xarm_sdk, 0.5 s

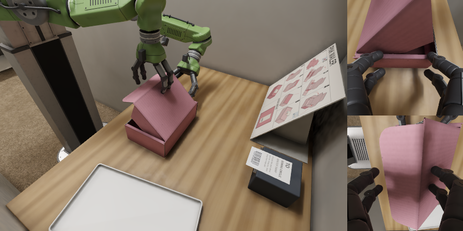R 521 23 970, 0 0 -100, 100 0 0, 90, tips 18 -53 147, 18 53 147, -18 53 147, -18 -53 147. L 563 139 876, 0 -73 -68, -100 0 0, 76, tips 18 46 147, 18 -46 147, -18 -46 147, -18 46 147. Base. Camera 854 -410 1318, -36 64 -68, 86 51 3
right.set_servo_cartesian([520.8, 22.5, 970.2, 179.9, -0.2, 90.1])
right.set_gripper_position(608)
right.move_thumb(18.4, -52.9, 146.8)
right.move_index(18.4, 53.3, 146.9)
right.move_middle(-18.4, 53.1, 146.5)
right.move_ring(-18.4, -52.5, 146.9)
left.set_servo_cartesian([563.2, 139.4, 875.9, -179.6, -47.0, -90.2])
left.set_gripper_position(512)
left.move_thumb(18.3, 45.6, 147.0)
left.move_index(18.4, -46.3, 146.5)
left.move_middle(-18.4, -46.1, 146.7)
left.move_ring(-18.4, 45.5, 146.8)
base.move(0.0, 0.0, 0.0)

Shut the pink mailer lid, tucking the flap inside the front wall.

right.set_servo_cartesian([522.0, 22.0, 966.0, 180.3, -0.2, 90.1])
right.set_gripper_position(565)
right.move_thumb(18.4, -45.0, 146.8)
right.move_index(18.4, 53.0, 146.9)
right.move_middle(-18.4, 52.9, 146.7)
right.move_ring(-18.4, -44.5, 146.9)
left.set_servo_cartesian([560.9, 137.9, 865.8, -180.3, -46.0, -89.8])
left.set_gripper_position(552)
left.move_thumb(16.9, 45.7, 146.8)
left.move_index(18.4, -52.0, 147.4)
left.move_middle(-18.4, -46.2, 146.4)
left.move_ring(-18.4, 45.2, 146.9)
